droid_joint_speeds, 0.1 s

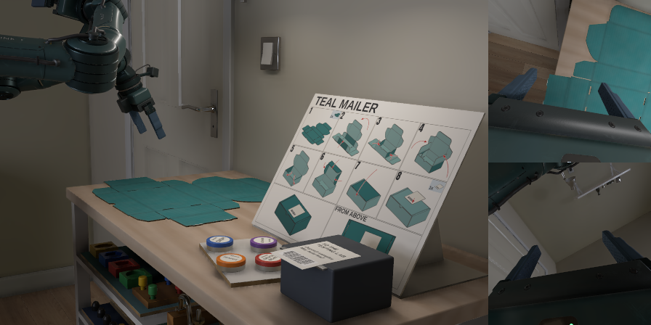R joints 83 17 -67 88 -32 39 -47, 424 156 1288, -23 97 4, -95 -23 21, 110. L joints 70 26 -60 71 50 -82 38, 658 193 987, 43 1 -90, 3 -100 0, 110. Torso joints 432. Base. Camera 43 -1301 1204, 51 84 -18, 86 -52 1

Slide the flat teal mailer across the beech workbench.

[-0.54, 0.16, 0.22, -0.08, 0.56, -1.15, 0.82, 0.00, 0.00, 0.00, 0.00, 0.00, 0.00, 0.00, 0.00, 0.00, 0.001, 0.000, 0.000, 0.00]
